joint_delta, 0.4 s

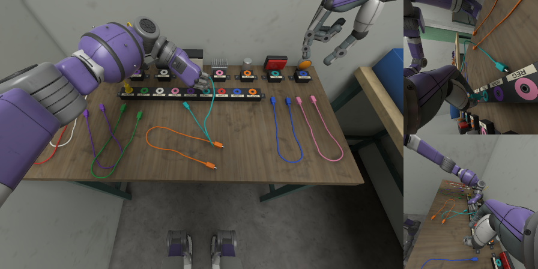R joints 109 68 -68 99 120 -80 -28, 450 -232 265, -23 11 -97, 42 91 0, 14, tips 15 26 124, 15 67 125, 6 44 74, -10 41 66. L joints 91 19 -71 50 123 -76 -150, 575 -10 66, 34 -64 -69, 87 49 -3, 3, tips 16 -34 124, 16 -59 125, 7 -45 63, -10 -43 56. Torso joints 421. Base. Head 0 62. Camera 154 0 483, 47 0 -88, 0 -100 0

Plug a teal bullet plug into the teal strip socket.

R500500500499500500499500t500499500i500500500m500500500r500500500 L505463499422505462492497t501492498i501507498m500500500r500500500
